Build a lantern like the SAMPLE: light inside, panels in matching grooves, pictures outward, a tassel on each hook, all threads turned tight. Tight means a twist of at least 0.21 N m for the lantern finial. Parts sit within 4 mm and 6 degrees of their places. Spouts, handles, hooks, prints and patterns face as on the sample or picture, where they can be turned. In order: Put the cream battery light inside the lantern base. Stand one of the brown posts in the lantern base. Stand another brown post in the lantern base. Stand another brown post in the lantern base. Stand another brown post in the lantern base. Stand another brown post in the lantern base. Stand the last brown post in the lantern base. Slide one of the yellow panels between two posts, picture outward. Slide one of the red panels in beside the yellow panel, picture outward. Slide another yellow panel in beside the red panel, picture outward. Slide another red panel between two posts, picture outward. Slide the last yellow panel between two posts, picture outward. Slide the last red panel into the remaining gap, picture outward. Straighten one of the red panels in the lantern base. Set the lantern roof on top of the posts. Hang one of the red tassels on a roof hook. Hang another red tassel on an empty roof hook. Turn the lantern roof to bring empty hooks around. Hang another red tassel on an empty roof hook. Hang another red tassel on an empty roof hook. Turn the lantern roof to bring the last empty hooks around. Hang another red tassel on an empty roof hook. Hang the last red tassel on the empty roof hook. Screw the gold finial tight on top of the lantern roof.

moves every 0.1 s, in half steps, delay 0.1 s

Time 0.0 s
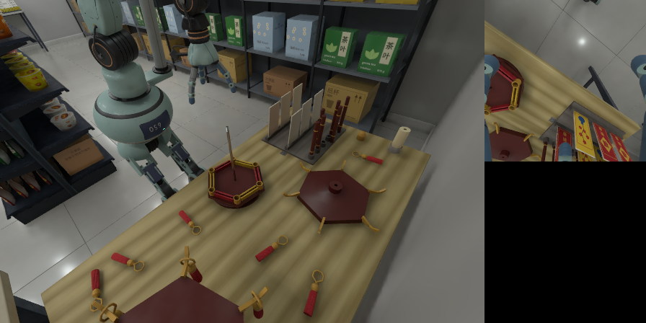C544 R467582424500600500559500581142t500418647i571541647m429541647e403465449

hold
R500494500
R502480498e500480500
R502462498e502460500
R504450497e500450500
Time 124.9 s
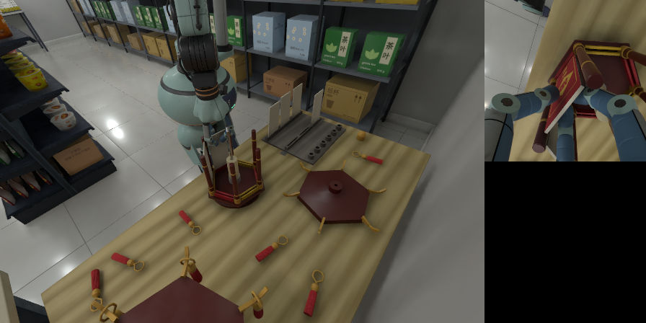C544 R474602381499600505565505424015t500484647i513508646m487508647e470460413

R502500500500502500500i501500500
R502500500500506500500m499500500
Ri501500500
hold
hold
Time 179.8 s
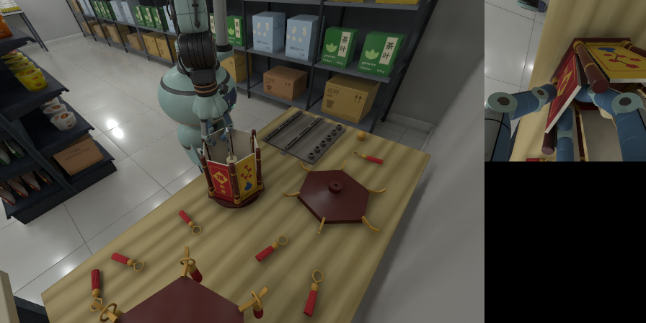C544 R473602382500600500560500420021t500482647i516509647m484509647e470459415

Rt500506500i496498500m505497500
Rt500506500i496497500m505497500
Rt500506500i496497500m505497500
Rt500506500i496497500m505497500
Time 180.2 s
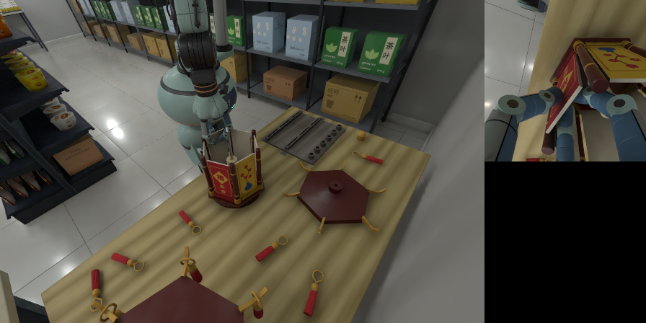C544 R473602382500600500560500420009t500489648i512507647m489507647e470459415

Rt500500499i495497499m500500499
Ri494496499
Ri494496499
Rt500508497i496497497m506496497
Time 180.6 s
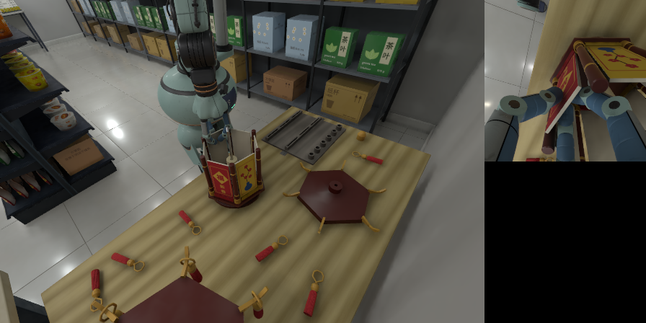C544 R473602382500600500560500420007t500488647i509505648m489507646e470459415

Rt500513495i490494493m512492494
Rt500517492i485491488m517490490
R502500498i484490489m516490490
R505500495t500515492
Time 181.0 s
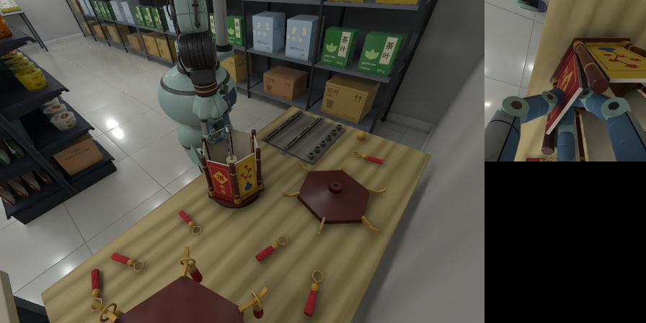C544 R473602382500600500560500420002t500491647i507506646m493506645e470459415

R507500491
hold
hold
hold
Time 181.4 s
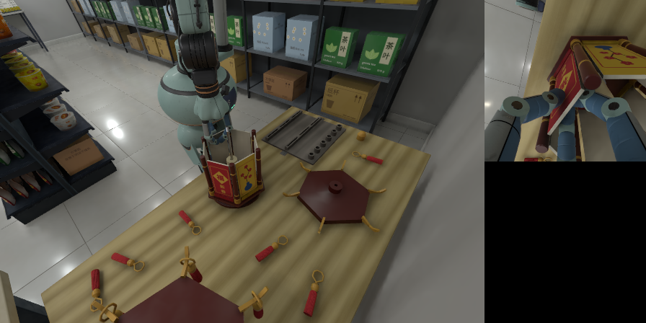C544 R474602381500600500560500420002t500492647i507506646m493506645e470459415

R502502502498494500500
R503504504498488500500
hold
hold
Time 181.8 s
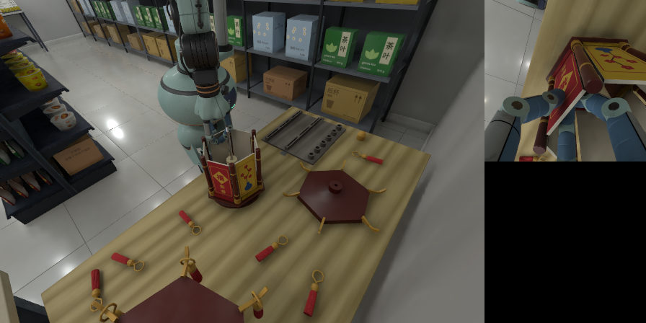C544 R474602381500600499564500423002t500492647i506507646m493506645e471459415

hold
Rt500507497i493494496m507494496
Rt500499500i499500500m501500500
Rt500498500i502501500m498501500
Rt500496500i503502500m497502500
Rt500493500i506502500m494503500
Rt500493500i507502500m492502501
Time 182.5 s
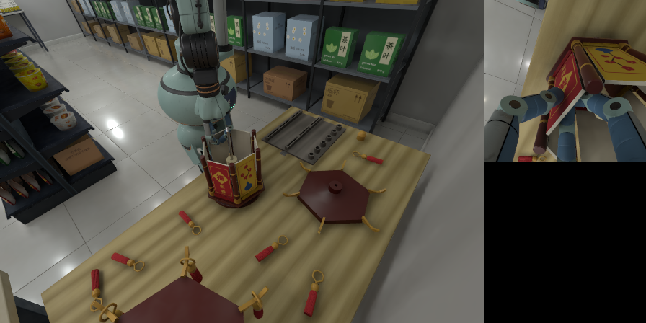C544 R474602381500600499564500423007t500488647i509508646m491508646e471459415

Rt500496500i505500500m496500501
Ri502499500
hold
hold
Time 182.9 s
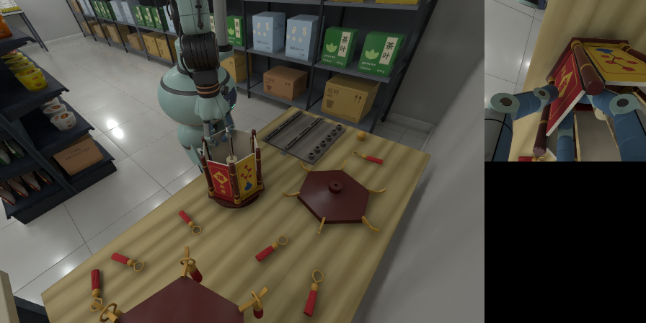C544 R474602381500600499564500423017t500483647i514509646m486508647e471459415

R502500498
R502500498498504500500
R500500500498506500500
R500500500
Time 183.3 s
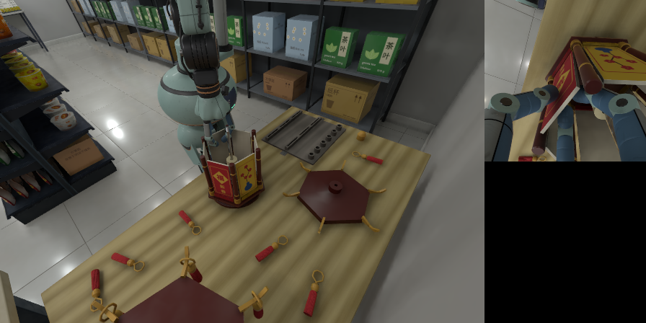C544 R474602381500600499563499422017t500483647i514508646m486508647e471459415

hold
hold
hold
hold
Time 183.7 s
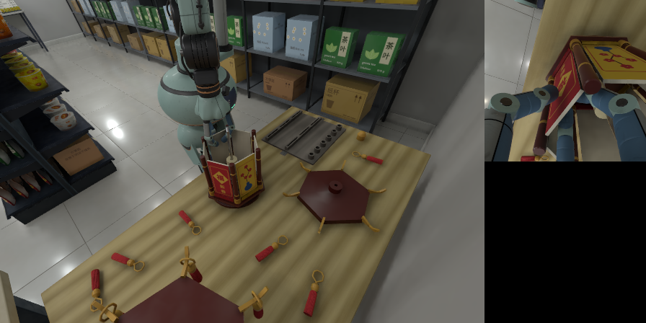C544 R474602381500600498562499422017t500483647i514508646m486508647e471459415

Rt500495499i505503500m495503500
hold
Rt500496500
hold
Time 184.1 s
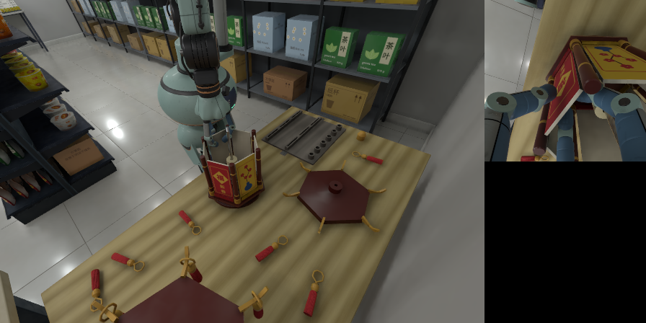C544 R474602381500600498562499422025t500479646i517510646m483510647e471459415

R500498500
R502496498m499500500
R502490498
R500482500
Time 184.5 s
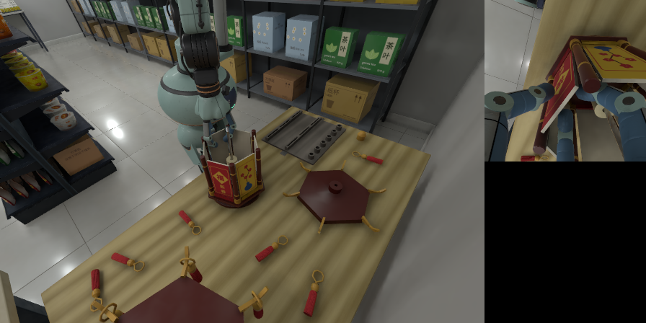C544 R474602381500600498562499422028t500478647i519511646m481511647e471459416

R500474502
R500464500
R500458500
R500460500
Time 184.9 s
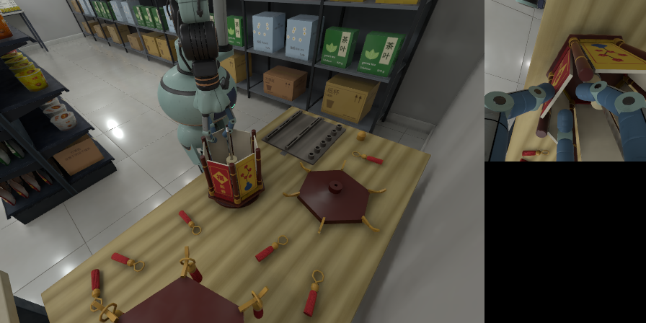C544 R474595381500600498562499422028t500478647i519511646m481511647e469454423

R500472500
R500488500
hold
R500500500
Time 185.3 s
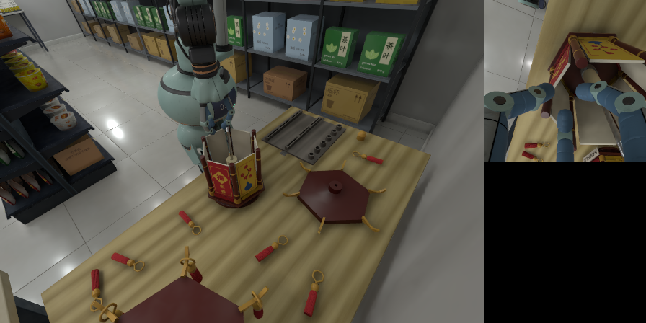C544 R474590381500600498562499422028t500478647i519511646m481511647e468452426

hold
R498504502502500500500t500503499i498499499m503499499
R495514507504502499500t500509497i491494496m510494496
R493522507502504500500t500503499i497498499m504498499
R495526505502504500500t500508496i490494495m510494495
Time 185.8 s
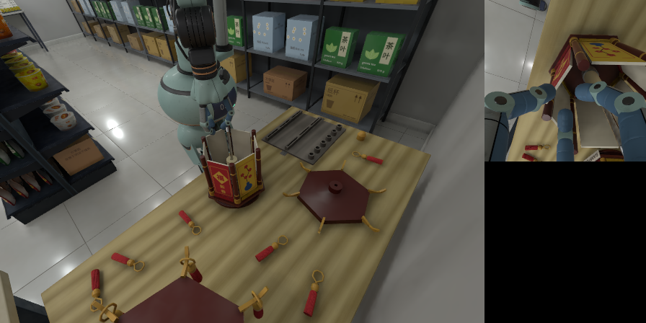C544 R474592382500600500561500421017t500483645i515508645m486508645e468454424

R497528505t500497501i503502502m497502502
R498530500t500497502
R500530500
R502526500
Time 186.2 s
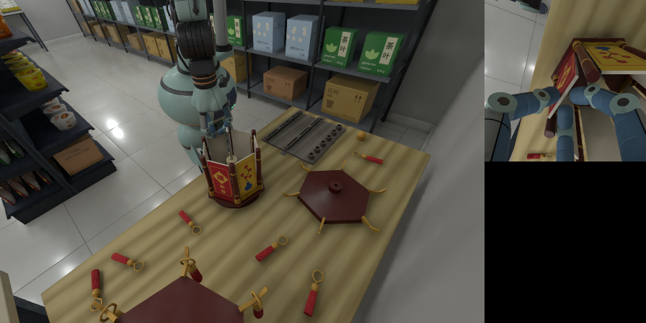C544 R473598382500600501560501420019t500482646i515509646m486509646e470457418

R500520500
R500510500
hold
hold
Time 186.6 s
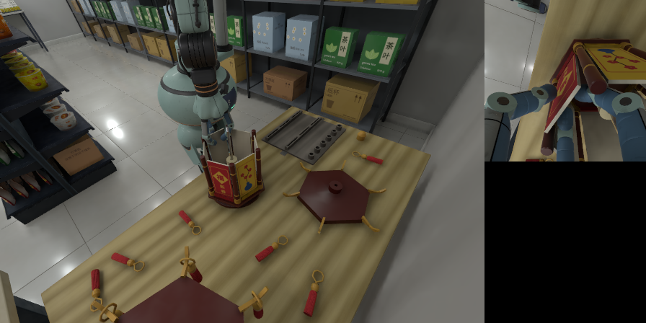C544 R473602382500600501560501420022t500481647i516509646m484509646e470459415

R500500500t500505500i497498500m504498500
hold
Rt500506500i496498500m504497500
Rt500505500i496498500m504497500
Rt500505500i496498500m504497500
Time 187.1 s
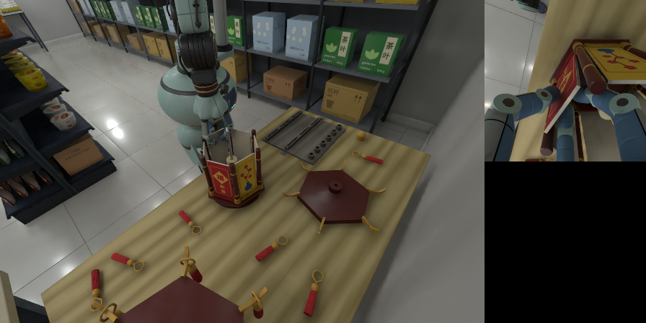C544 R473602382500600501560501420013t500487647i513508646m488507647e470459415

Rt500505500i496498500m504498500
Rt500501499i496498500m500500499
Rt500500499i496497500m500500499
Ri495497499
